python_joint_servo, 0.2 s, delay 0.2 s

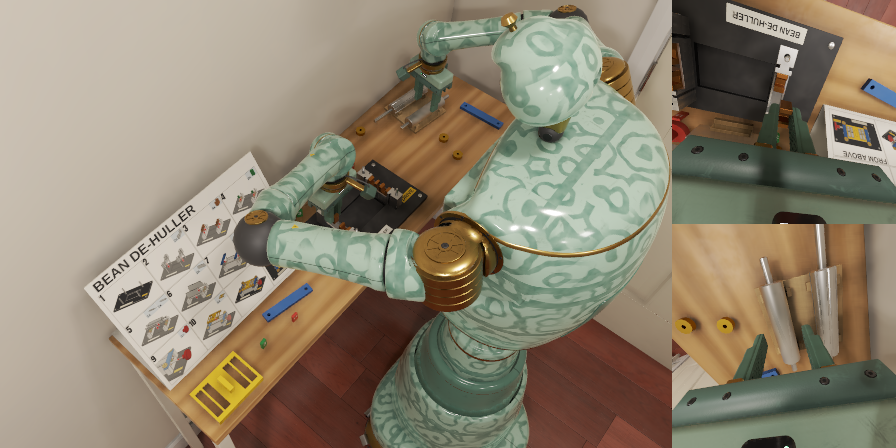R joints 61 56 -77 89 99 -90 -21, 458 -359 63, -1 -1 -100, 99 -16 0, 47. L joints 80 27 -103 104 101 -90 -72, 396 89 91, -1 1 -100, -3 100 1, 15. Torso joints 433. Base. Camera -138 708 1286, 36 -42 -83, -76 -65 0
right.servo_j([1.064, 0.976, -1.350, 1.551, 1.722, -1.579, -0.364])
right.gripper.move(0.047)
left.servo_j([1.402, 0.464, -1.796, 1.808, 1.758, -1.569, -1.249])
left.gripper.move(0.015)
torso.move(0.433)
base.move(0.000, 0.000, 0.000)

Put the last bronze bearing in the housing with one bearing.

right.servo_j([1.064, 0.976, -1.350, 1.550, 1.723, -1.578, -0.366])
left.servo_j([1.378, 0.431, -1.789, 1.766, 1.733, -1.554, -1.290])
left.gripper.move(0.011)
